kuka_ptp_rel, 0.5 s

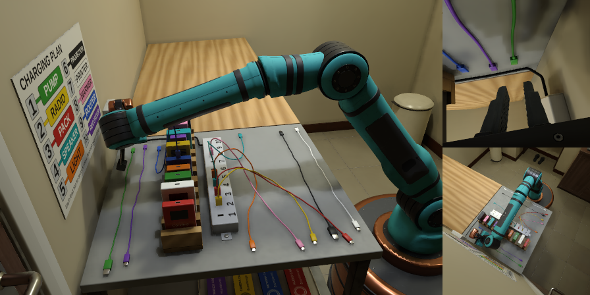R joints -1 33 73 -55 76 99, 988 -168 866, 9 -80 -60, 99 12 -1, 21. Base. Camera 774 773 1399, -6 -85 -53, -99 10 -4

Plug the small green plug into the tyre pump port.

PTP_REL {A1 -0.02, A2 0.27, A3 0.35, A4 -0.18, A5 -0.24, A6 0.64}
